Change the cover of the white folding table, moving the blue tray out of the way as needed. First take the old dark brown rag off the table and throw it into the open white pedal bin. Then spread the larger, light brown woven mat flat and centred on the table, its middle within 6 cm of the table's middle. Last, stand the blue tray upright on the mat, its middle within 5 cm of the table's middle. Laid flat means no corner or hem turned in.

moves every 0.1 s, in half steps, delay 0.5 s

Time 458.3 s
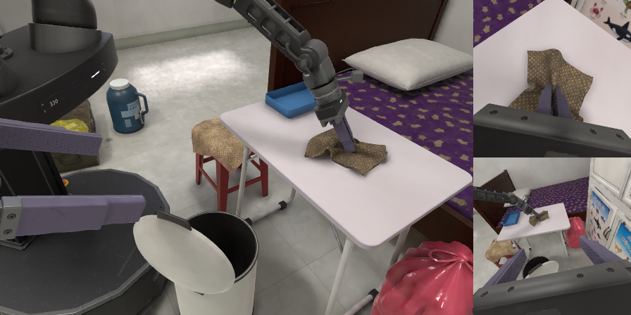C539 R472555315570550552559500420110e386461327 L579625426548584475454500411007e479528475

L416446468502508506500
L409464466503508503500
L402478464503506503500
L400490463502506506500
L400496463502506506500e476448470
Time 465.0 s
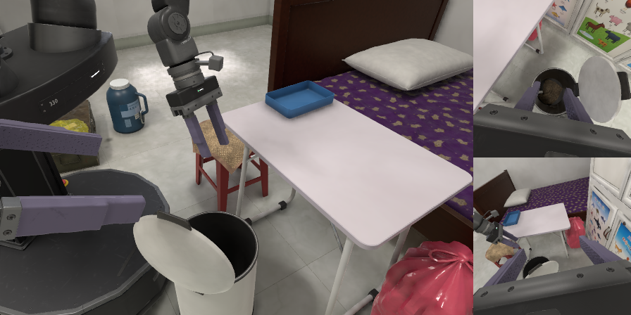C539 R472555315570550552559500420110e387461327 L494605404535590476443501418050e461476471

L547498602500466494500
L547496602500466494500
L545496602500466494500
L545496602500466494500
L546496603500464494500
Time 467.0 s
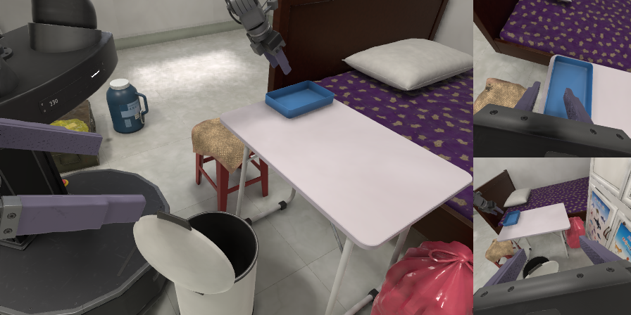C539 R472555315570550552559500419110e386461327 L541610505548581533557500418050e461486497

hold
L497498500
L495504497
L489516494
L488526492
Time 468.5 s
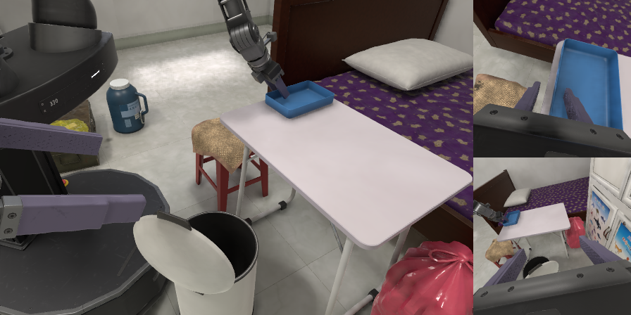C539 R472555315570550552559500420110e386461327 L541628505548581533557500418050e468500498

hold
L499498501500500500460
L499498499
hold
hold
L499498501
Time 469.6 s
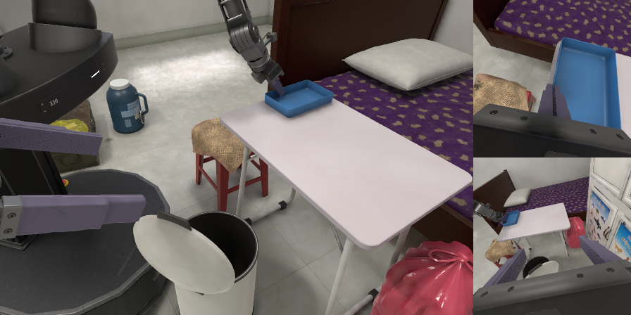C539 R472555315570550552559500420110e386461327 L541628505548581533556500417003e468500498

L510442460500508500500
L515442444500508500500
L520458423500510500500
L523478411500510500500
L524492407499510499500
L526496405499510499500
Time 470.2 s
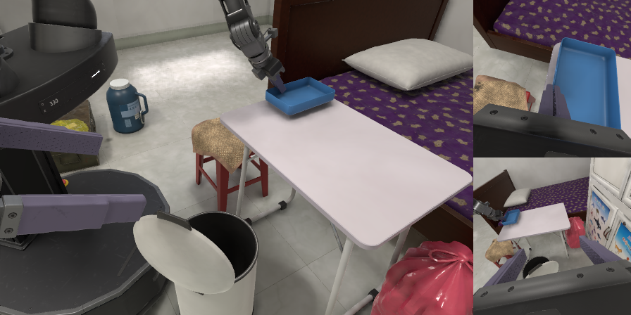C539 R472555316570550552559500420110e386461327 L542621502549581532554500416002e466493496

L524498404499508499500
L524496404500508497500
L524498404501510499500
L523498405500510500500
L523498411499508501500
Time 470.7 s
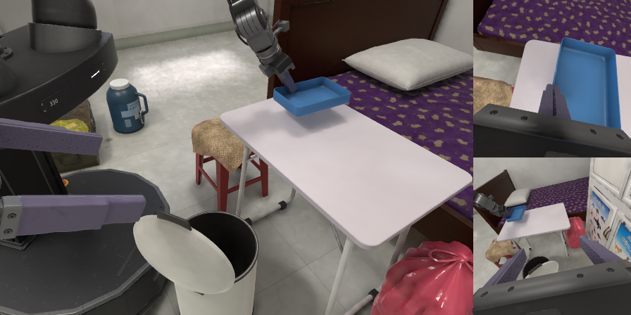C539 R472555315570550552559500419110e386461327 L549614476552581526545500411002e469492486

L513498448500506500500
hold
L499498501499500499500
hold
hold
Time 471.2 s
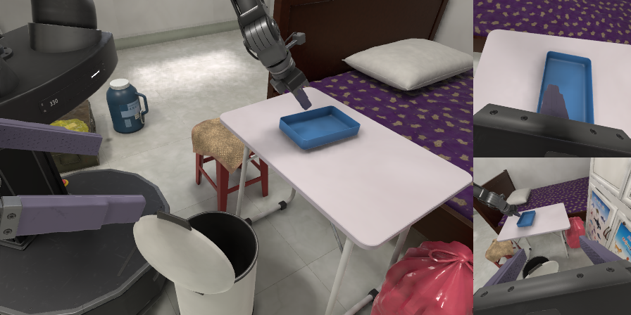C539 R472555315570550552559500419110e386461327 L556614450554581522538500407000e474498474

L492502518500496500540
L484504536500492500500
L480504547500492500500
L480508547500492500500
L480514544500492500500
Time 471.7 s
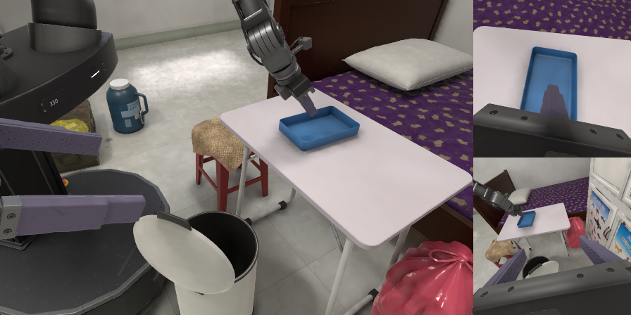C539 R472555315570550552559500420110e386461327 L556614448555581522537500407000e474498473

L483522539500492500500
L489534523500494500500
L494542511
L497542505
L499536501
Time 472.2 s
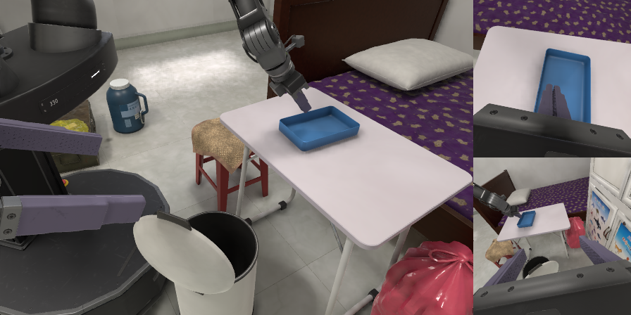C539 R472555315570550552559500420110e386461327 L552616458553581525543500410012e473497477

L497522500
hold
hold
L500498500500500500460
L500498500
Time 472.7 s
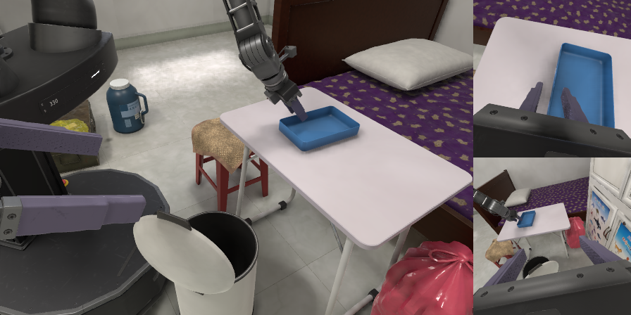C539 R472555315570550552559500420110e386461327 L550627462552581527546500411040e476504477

hold
hold
hold
hold
hold
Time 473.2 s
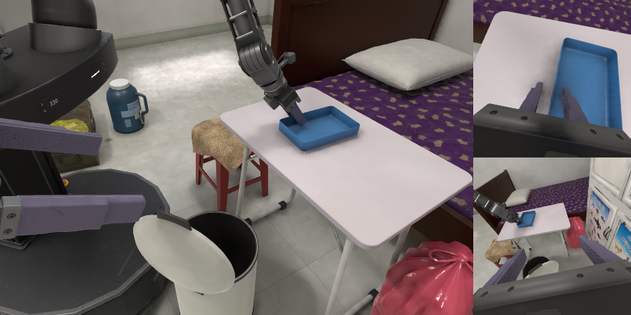C539 R472555315570550552559500420110e386461327 L550628462552581527546500411040e476505477

hold
hold
hold
L502476493500502500500
L507454481500506500500
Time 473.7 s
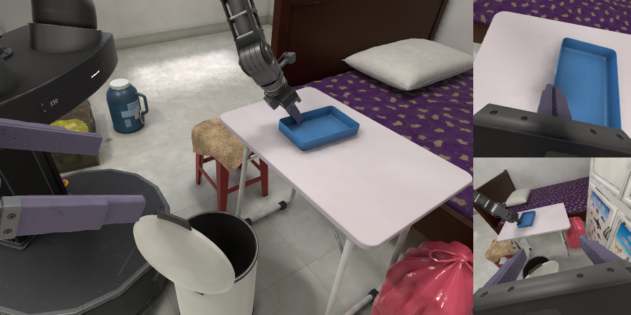C539 R472555315570550552559500420110e386461327 L550628462552581527546500411003e476505477

L511442461500508500500
L516442443499510499500
L522458425499510499500
L525478411500510500500
L527490404500510500500
L527494404499510499500
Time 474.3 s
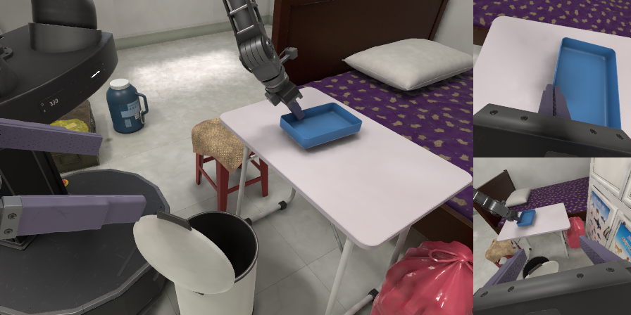C539 R472555315570550552559500420110e386461327 L551621459553581526544500410002e474500476

L527498407499510499500
L527498407499512499500
L529496405499512499500
L529496405499510499500
L527500404499510499500
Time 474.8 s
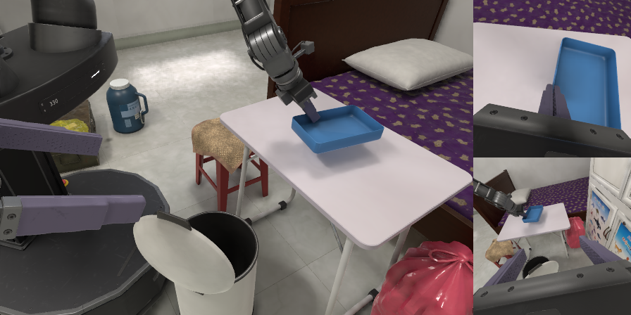C539 R472555315570550552559500419110e386461327 L558614436555581521535500406002e476502465

L526506408500510497500
L522516425500508497500
L518526442499506499500
L514534458499504499500
L510540469
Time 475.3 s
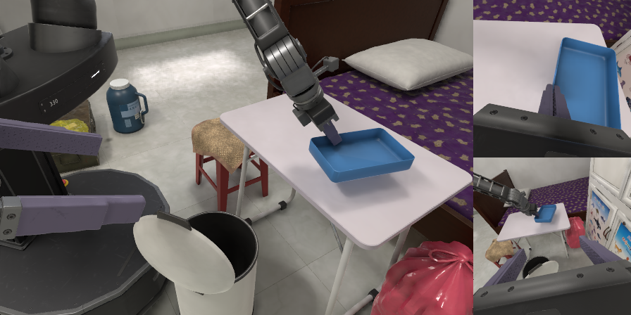C539 R472555315570550552559500419110e386461327 L567614407556581514524500403002e477515449

L507540481
L502534487
L502518496e465556467
Le481526485
L500498503
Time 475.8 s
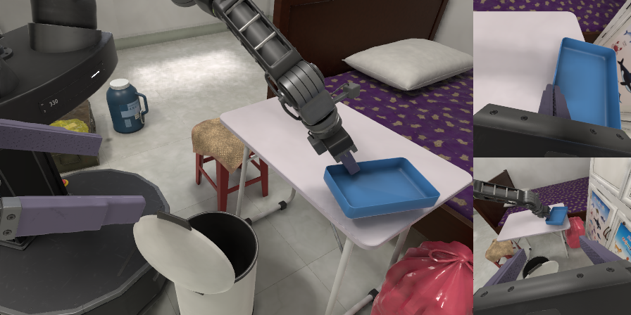C539 R472555315570550552559500419110e386461327 L571621392557581512520500402002e472535433

hold
L497498503500500500538
hold
hold
L499498501
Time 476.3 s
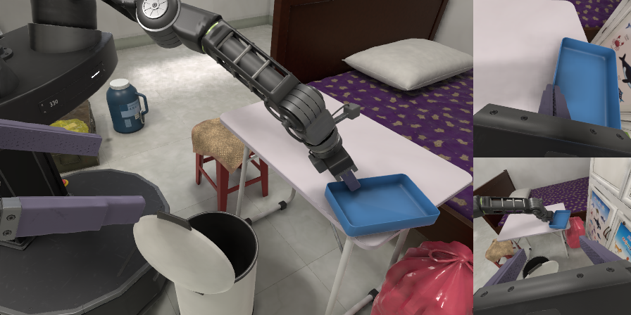C539 R472555315570550552559500420110e386461327 L572627389558581512520500402002e465547426

hold
hold
hold
hold
hold
hold
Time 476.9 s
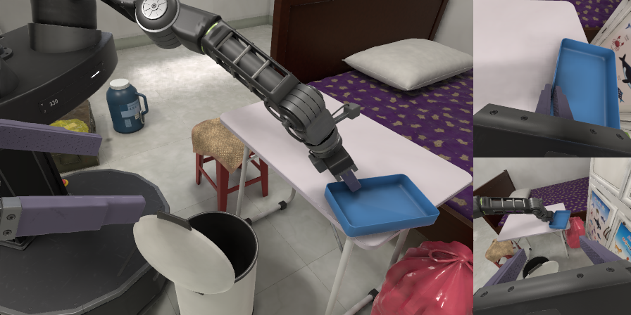C539 R472555315570550552559500420110e386461327 L572627389558581512520500402022e465547426

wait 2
L499494501e505488506
L497474500e528452526
L496450501
L491428502
L485420508500502500510
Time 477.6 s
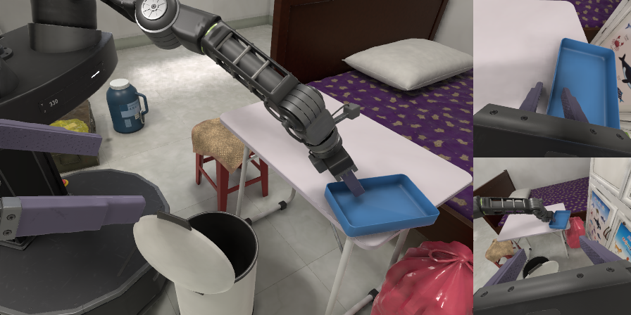C539 R472555315570550552559500420110e386461327 L572627389558581512520500402040e465547426

L467434523503506503500
L448458544508512506500
L434484561512516508500
L422504569515520511500
L418516573515522511500
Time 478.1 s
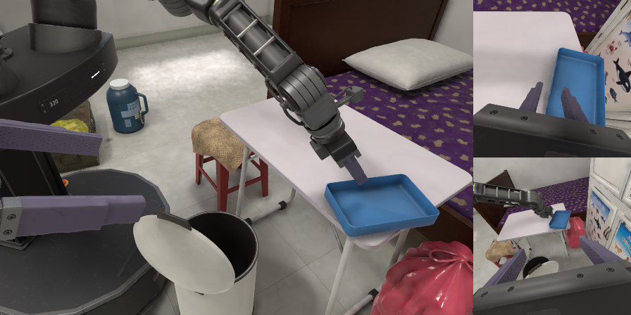C539 R472555315570550552559500420110e386461327 L570613389558580511519500402040e473527436

L418516573516520510500
L418516573516520510500
L418516573515520511500
L419516574515520511500
L419516571516522510500
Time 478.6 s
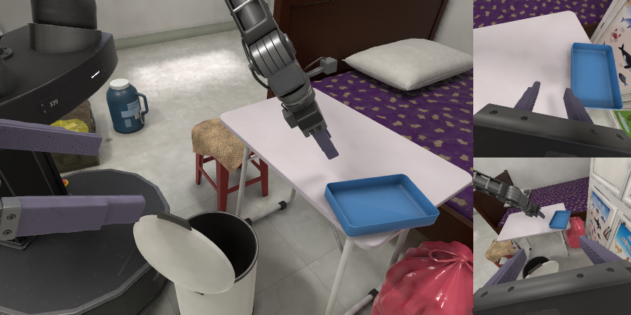C539 R472555315570550552559500420110e386462327 L550610407555583512501513401050e475503453

L418516573516522510500
L418516573516520510500
L420516573515520508500
L420516573514520509500
L419516571515520511500
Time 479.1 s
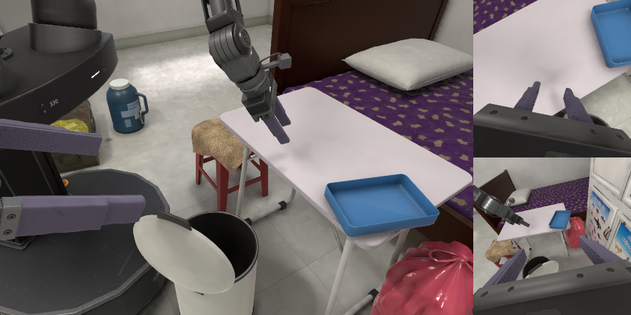C539 R472555315570550552559500420110e386462327 L528614427550585514480527406050e471491465

L419514571516520510500
L420514573515520508500
L420514573515520508500
L422520572516522510500
L423528573516522510500
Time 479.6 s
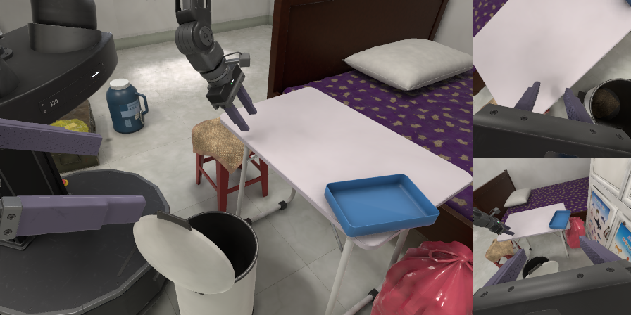C539 R472555315570550552559500420110e386462327 L507618445547587516461536415050e467484473

L430542569518524511500
L441554563521526511500
L459552547522526507500
L478544530524526503500
L489542521524528500500
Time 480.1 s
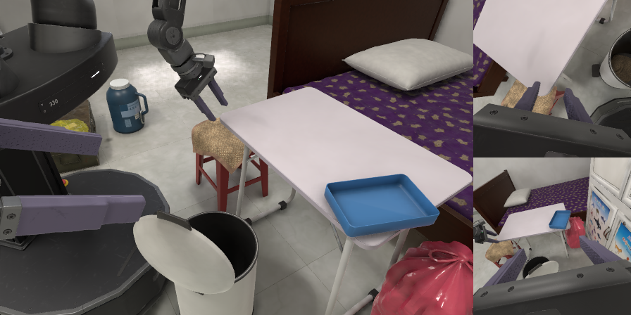C539 R472555315570550552559500420110e386462327 L484625467543588520440544434050e466485481

L495544518526528499500
L498546515526526499500
L502550511524526500500
L507554507524526500500
L508556506524528500500
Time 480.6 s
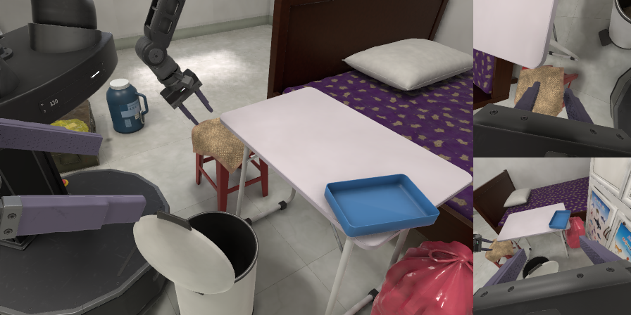C539 R472555315570550552559500419110e386462327 L476637476544585527425552459050e475502477

L511560504524528500500
L514562501524526500500e489580424
L514560498524526500500e480576411
L513560499524526500500e471574416
L513556502521524500500e469568434
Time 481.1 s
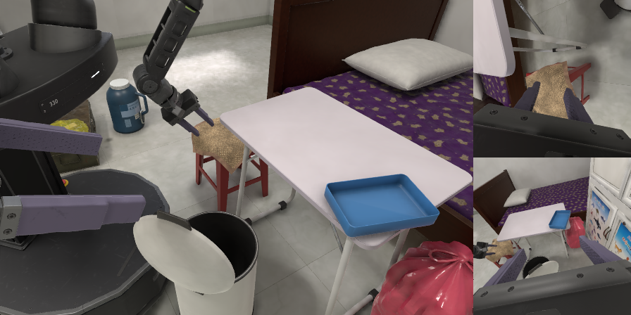C539 R472555315570550552559500419110e386462327 L478654480554577534418558497050e479524464

L511548501518522500500
L508536501514516501500
L506522500508510501500
L503510500
hold
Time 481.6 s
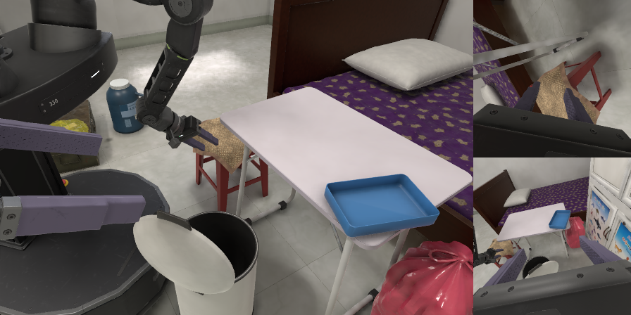C539 R472555315570550552559500419110e386461327 L482669479562570536421556527050e474545444

L499498501500500500500
hold
L500500500
L503518500501500499500
L506540500503500497500
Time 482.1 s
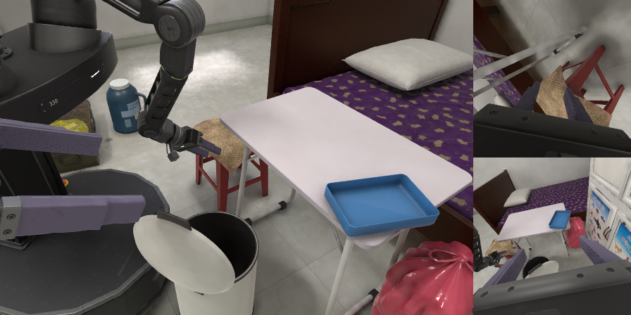C539 R472555315570550552559500420110e387461327 L483675479565567536424553538050e470552441

L510560502503500495500
L513570502503500495500
L518570505503500495500
L525562507502500496500e478556551
L534544515500500497500e493536568
L544526525e500518551
L548518527e503508546
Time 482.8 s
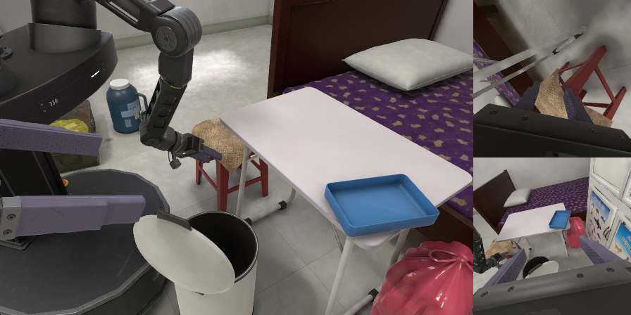C539 R472555315570550552559500420110e387461327 L485685480567564538426554540050e465564443

L548514527e503506546
L542512524e502504541
L537508521e499504538
L523504514e498502525
Le501500510
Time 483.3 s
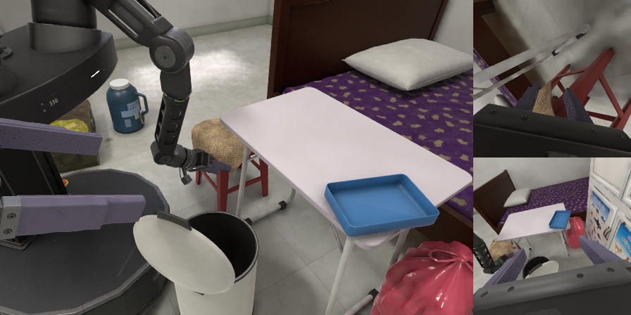C539 R472555315570550552559500420110e387461327 L494698484569561539427556540050e462573457

hold
L500498500500500500460
L500500500500500500460
L500500500500500500460
hold
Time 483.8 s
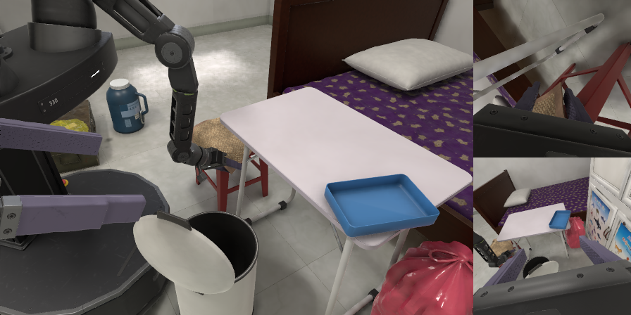C539 R472555315570550552559500420110e387461327 L504701489569561539427556540050e462574464

L499498501500500500460
hold
hold
hold
hold
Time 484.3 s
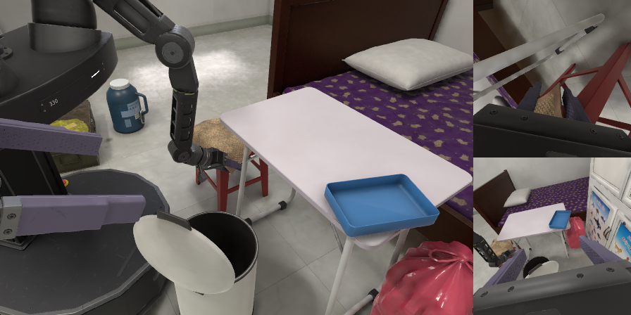C539 R472555315570550552559500420110e386461327 L504701489569562539427555540032e462574464

hold
hold
hold
hold
hold
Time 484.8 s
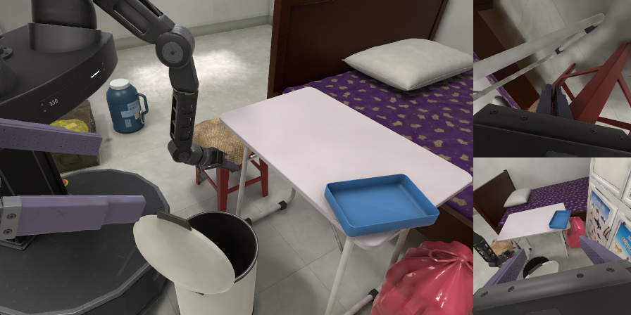C539 R472555315570550552559500420110e387461327 L504701489569562539427555540003e462574464

L499502499
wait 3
L500480503495496497500
L501460507489490494500
L502440511484486490500
L502426514478482487500
L501422523477480483500
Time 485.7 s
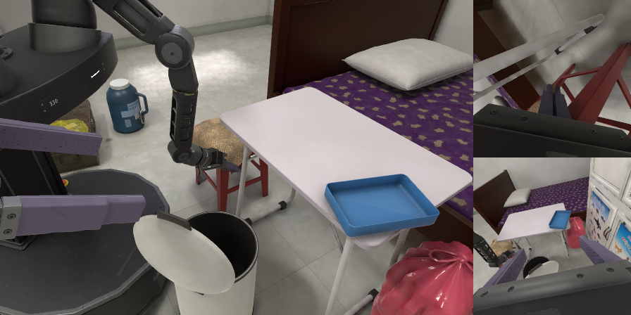C539 R472555315570550552559500420110e387461327 L504701489568562539427555540003e462575464

L502424533479480479500
L504428544480480478500
L504430553480480475500
L502432554480480475500
L501432547482482476500
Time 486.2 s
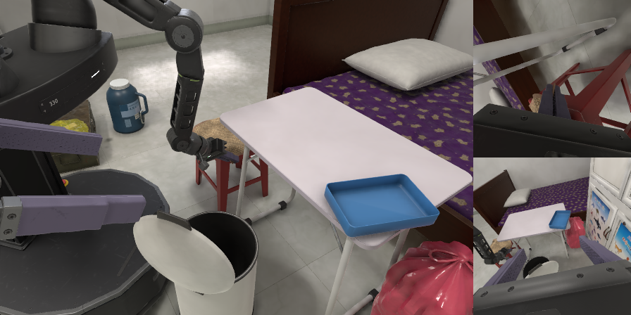C539 R472555315570550552559500420110e387461327 L504684492569561538429567520003e471560470

L493430528483484478500e514464480
L485428510484484479500e524468388
L479420489487486479500e515474329
L473410473488488481500e494474321
L470406466490488482500e477468341
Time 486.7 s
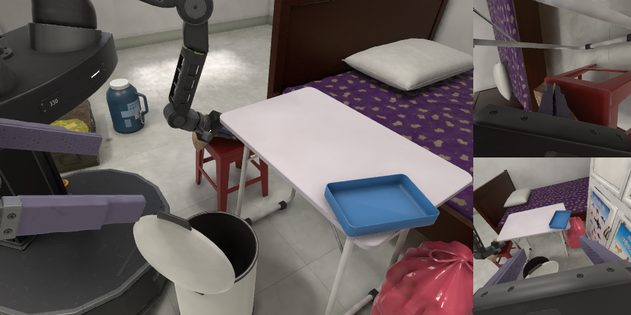C539 R472555315570550552559500420110e387461327 L505665505574553540444583494003e474547483

L470408466490488482500e467468369
L468410464488488481500e460464386
L470412460488488481500e451460394
L491418457490490482500e447448403
Re503500497 L520428456492494485500e439444410
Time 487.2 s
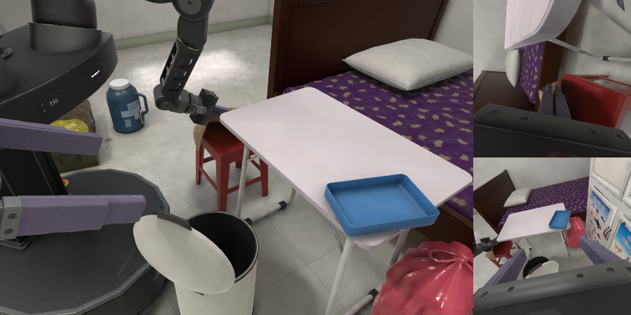C539 R472555315570550552559500420110e387461327 L499645502578547541459588477003e476538445

L552452459498498491500e443450430
L580480464503502497500e468464467
L594494468506506500500e491474492
L595500469505506503500e508474512
L594500470505506503500e516476521
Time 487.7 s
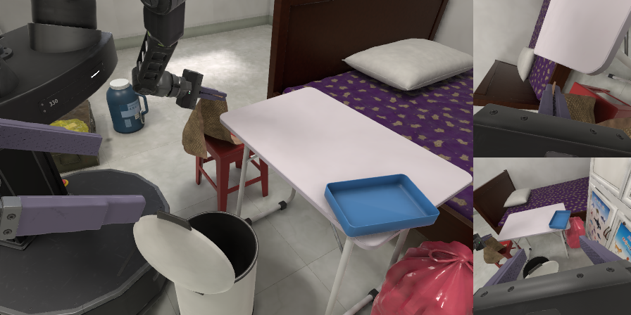C539 R472555315570550552559500420110e387461327 L494622491581539544476590464003e462524417

L592500472505506503500e512486516
L593500469505508503500e505494506
L591500465504508502500e507504507
L586500456504506502500e504502504
L580500445505506503500e499504499
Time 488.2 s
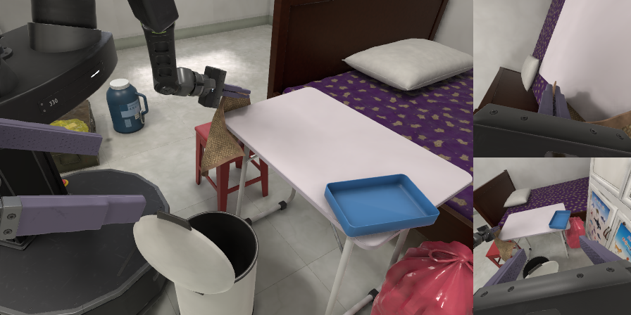C539 R472555315570550552559500420110e387461327 L520618480583537543475592468003e460516415

L573498435505508503500e494512490
L564500427503508503500e491514487
L553498418501506501500
L545498412503506503500
L543498409504506502500
